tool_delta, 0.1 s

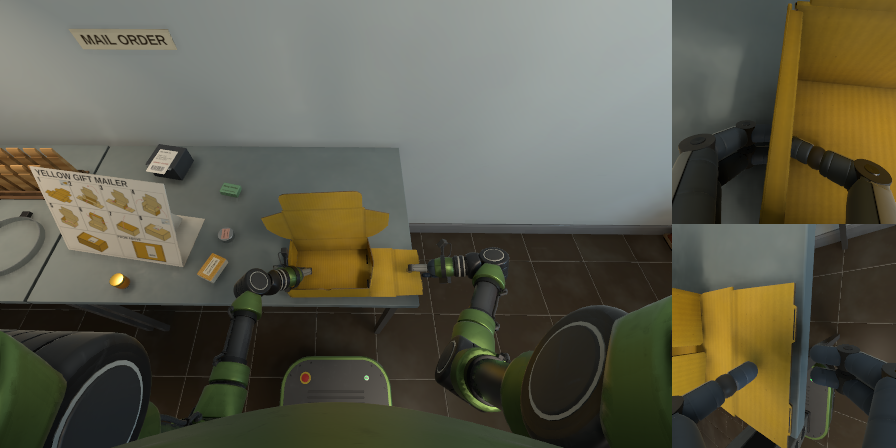R 256 900 342, -50 84 22, 87 49 11, 48, tips 0 -33 129, 12 32 131, -12 32 131. L -140 913 355, 2 85 53, 100 -4 1, 3, tips 0 9 128, 12 -11 129, -12 -11 129. Base. Head 0 60. Camera 925, 0 87 50, 100 0 0

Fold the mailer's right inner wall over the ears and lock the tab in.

R500473513500500501501t500500500i500499500m500499500 L494501507501506502497t500482486i500515491m500514492 B500500500
